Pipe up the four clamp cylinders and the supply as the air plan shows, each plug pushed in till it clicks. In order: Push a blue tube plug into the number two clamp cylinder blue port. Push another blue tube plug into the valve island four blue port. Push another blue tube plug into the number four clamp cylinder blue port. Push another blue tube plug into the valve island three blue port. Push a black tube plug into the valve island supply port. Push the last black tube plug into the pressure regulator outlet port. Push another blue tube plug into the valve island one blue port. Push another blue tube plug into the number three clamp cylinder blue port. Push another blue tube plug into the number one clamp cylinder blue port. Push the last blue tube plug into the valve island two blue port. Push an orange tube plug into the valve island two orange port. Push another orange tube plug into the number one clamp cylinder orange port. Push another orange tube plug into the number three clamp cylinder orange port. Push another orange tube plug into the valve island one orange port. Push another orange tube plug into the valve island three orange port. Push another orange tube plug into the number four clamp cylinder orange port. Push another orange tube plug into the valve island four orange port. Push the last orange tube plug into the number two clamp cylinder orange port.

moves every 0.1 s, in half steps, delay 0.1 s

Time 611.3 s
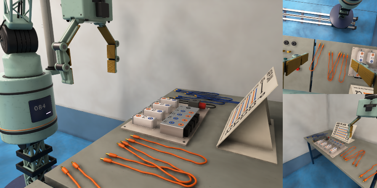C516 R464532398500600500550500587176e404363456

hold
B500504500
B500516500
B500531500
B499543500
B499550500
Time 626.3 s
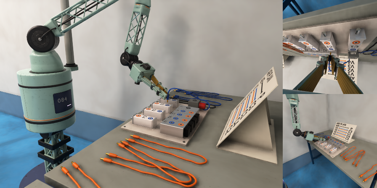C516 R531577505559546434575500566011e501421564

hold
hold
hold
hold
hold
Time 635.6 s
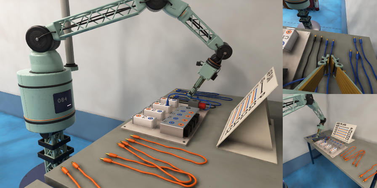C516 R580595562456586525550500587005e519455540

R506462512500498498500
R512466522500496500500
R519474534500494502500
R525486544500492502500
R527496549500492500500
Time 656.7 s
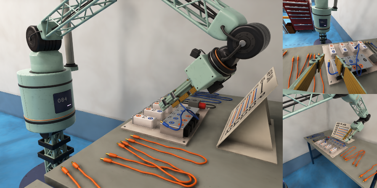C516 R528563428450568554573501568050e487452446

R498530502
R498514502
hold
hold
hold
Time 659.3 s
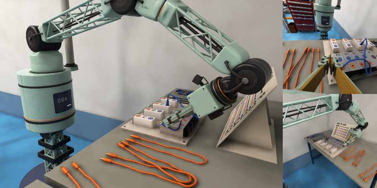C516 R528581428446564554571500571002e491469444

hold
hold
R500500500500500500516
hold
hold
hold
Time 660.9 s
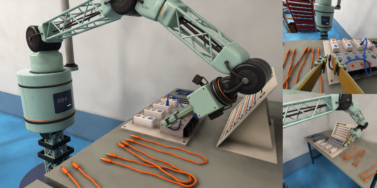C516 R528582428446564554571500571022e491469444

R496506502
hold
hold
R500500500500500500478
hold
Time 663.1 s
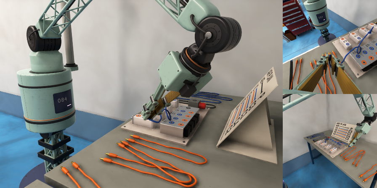C516 R506566410454578542586527544011e473436441

R445488467466518507500
R444492483464520509500
R444496497464520509500
R444500517466518509500
R445504531466518509500
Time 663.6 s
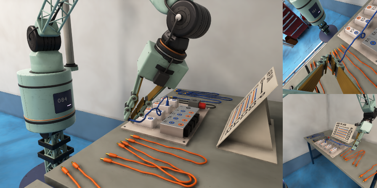C516 R491564405456586526590542516011e463418445

R445508543466520509500
R445508547468520509500
R451508547468520509500
R459508545470520509500
R477506538472518509500
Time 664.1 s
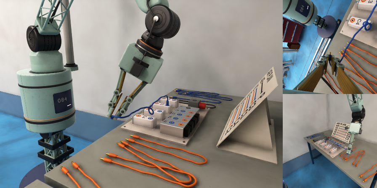C516 R476567417453588508587548484011e459402458

R495504532476516506500
R515502528478516506500
R528500525476518508500
R548500525472520509500
R563498527470520509500
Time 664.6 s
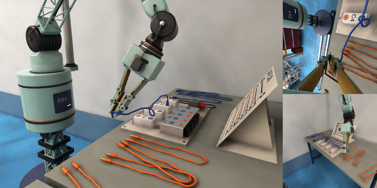C516 R478568425448585495579546459011e464399468

R571496527470520507500
R574496525468520507500
R574496523468520509500
R574496525468520509500
R574498523468518507500
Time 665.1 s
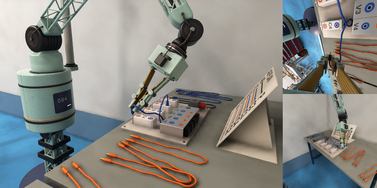C516 R498566432440578483565535432011e479408480

R574498523468518507500
R574498523468520509500
R574500523468520509500
R576500523468520509500
R580500522468518509500
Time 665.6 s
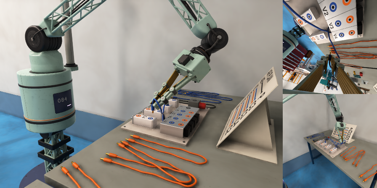C516 R518565439431568474548516414011e495424489

R580506522472516509500
R574514521478512506500
R548524513488506504500
R522528506
R504532498498498500500
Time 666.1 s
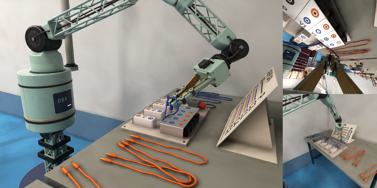C516 R536568444424558471536501407011e509446495

R500532496
R498524498
R498512500
R498504500
hold
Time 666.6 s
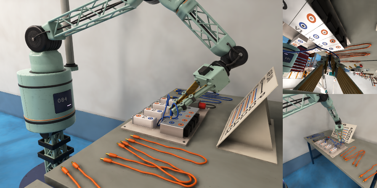C516 R536574444424558470537500407011e511451495

hold
hold
hold
hold
R486498492
R466494481
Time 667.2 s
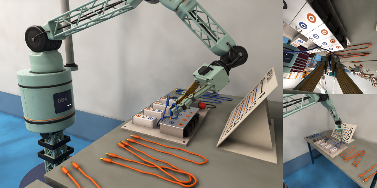C516 R536574443425558470537500407011e511451495

R439490467
R421488456
R411486450502504498500
R409484448502506498500
R411484450502506500500
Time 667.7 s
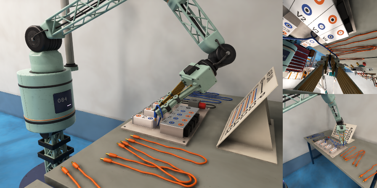C516 R517571433425559471536500407011e504439488

R413484452504506502500
R427488463506508504500
R444492481506508504500
R468496501506504504500
R484498518506502504500
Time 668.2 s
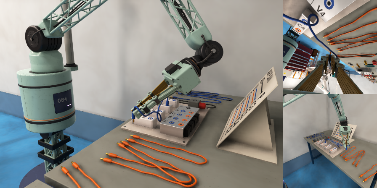C516 R497569424422559478531505405011e494429477

R499504548514504506500
R505508574522506508500
R510510582530508509500
R512510578536508511500
R519510562536510509500
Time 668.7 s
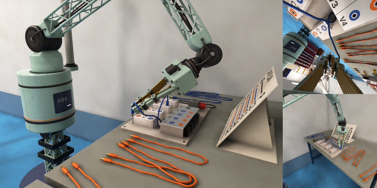C516 R498570439418557490528524407011e496431479

R527510543534510509500
R542510519530508507500
R560510503524508508500
R578510490506508502500
R584510486486506498500
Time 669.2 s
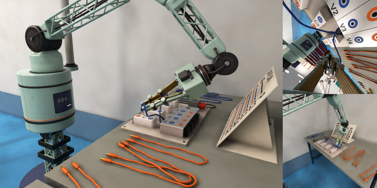C516 R511572446415552510519547414011e503449475

R572506489472502495500
R556506493466500493500
R546504495464498491500
R544504495464498491500
R542502495466498493500
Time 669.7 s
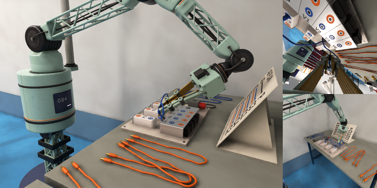C516 R526573444418557497519523405011e507454481

R542504493470498493500
R540504495476498494500
R534504495484498496500
R522502496492498498500
R510502498
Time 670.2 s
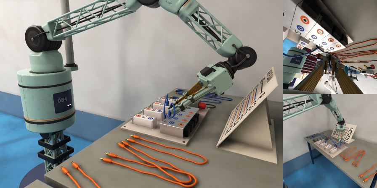C516 R536574443420559485520502402011e511457488

R502500500498500500500
R502500500
hold
hold
hold
R492484494
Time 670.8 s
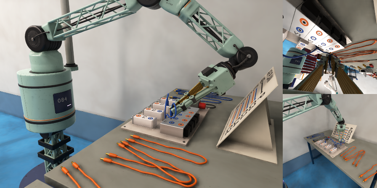C516 R537574443420558484520500402011e512458488

R484466488500502498500
R474444483502498496500
R468434481504490496500
R472442489504478496500
R482462494506468496500
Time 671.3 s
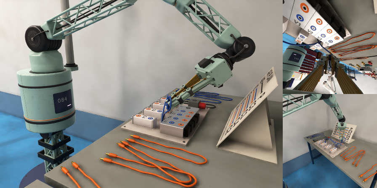C516 R530562439423561481525502403011e504440489

R488478502508462498500
R490484502508462498500
R492484504508462498500
R492484502510462498500
R490484504512462498500
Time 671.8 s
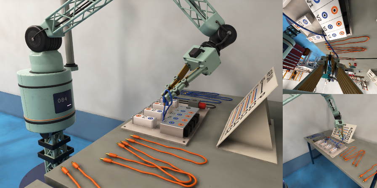C516 R527557439434564461556508418011e498422499

R488484502512464498500
R488486502512464500500
R490486502512464500500
R490486502512464500500
R488486502512464500500
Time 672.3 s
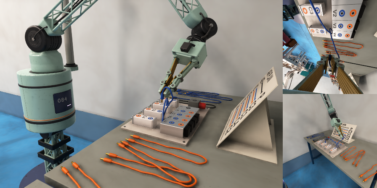C516 R524553440448568448579515441011e490409505

R488488502512464500500
R486488502512466502500
R488490502514466502500
R488490502514464500500
R486490502514464500500
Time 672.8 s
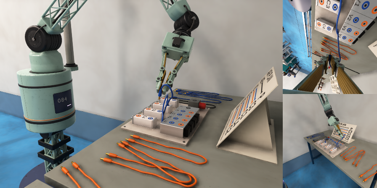C516 R521550440467573441594521473011e479395509

R486492504514464500500
R488494504514466502500
R488494504514466502500
R490496504514464500500
R488498504514464500500
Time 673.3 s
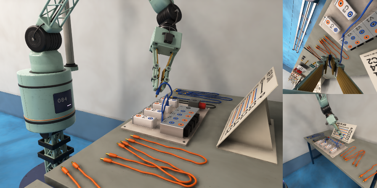C516 R518548441486580442597523508011e466383509

R490500504514464500500
R492502504514464500500
R492504502514464500500
R492504502514464500500
R494504502514464498500
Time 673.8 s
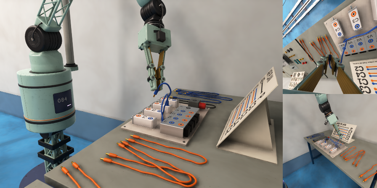C516 R515549442504586449588521543011e454375506

R498506502514464498500
R500508500514464498500
R502510498514464498500
R502512498514464496500
R502512498514464494500
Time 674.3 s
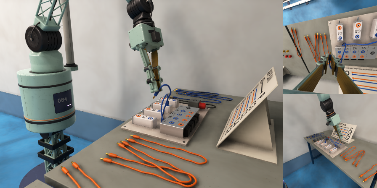C516 R515551443520591464568514572011e445371499

R504512496512464492500
R506514496510464492500
R506516496510462490500
R506516496508462490500
R508512494508464486500
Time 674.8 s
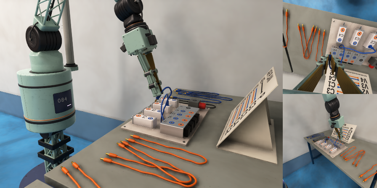C516 R516554442534592482539503592011e441372488

R508516496508464486500
R508516494508464486500
R510518494506464484500
R510518494506466482500
R508516494506466482500
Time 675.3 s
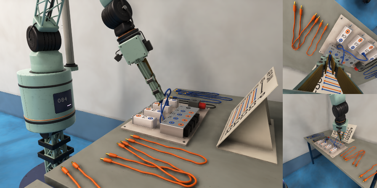C516 R518558441548588501506496600011e439377474

R510518492506466482500
R510518494508466480500
R510518494506466480500
R510518494506468478500
R510520494506468478500
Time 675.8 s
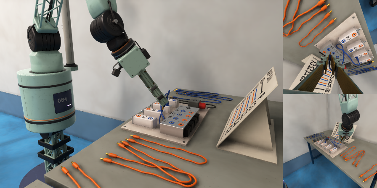C516 R521563440559577524470493595011e440391453

R512520494506468478500
R514520496504468476500
R516522496504470476500
R518524496504472478500
R520526498504476482500
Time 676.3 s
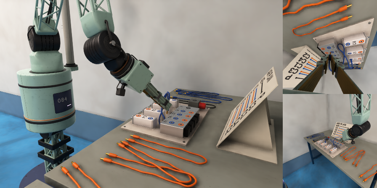C516 R524568439562566543445498583011e442404440

R522528500504484488500
R520526502504492496500
R514516502
R506506500500500500500
hold
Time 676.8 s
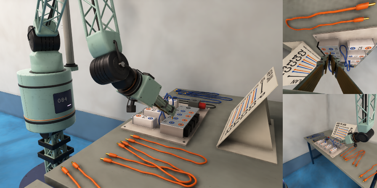C516 R529574439560559554433500574011e448417432

hold
hold
hold
hold
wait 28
R500510502
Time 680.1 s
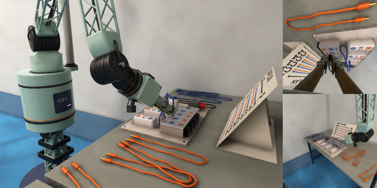C516 R529574439561559554433501575011e448417432

R498520504
R498528502
R498526500
R500518500
hold
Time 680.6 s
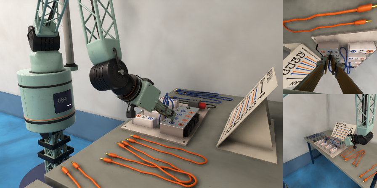C516 R529578439561557554433501575011e449420430

hold
hold
R502508502
R502516502
R502522502
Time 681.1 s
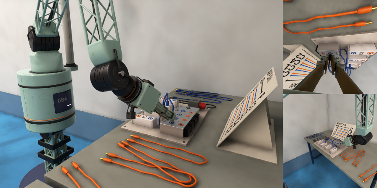C516 R529580439561558554433501575011e450422429

R502524502
R502522502
hold
hold
R502506502498500504514
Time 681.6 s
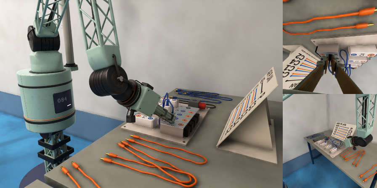C516 R529582439562557554433501575011e450424428

R502500504498500504509
R502498504
hold
hold
hold
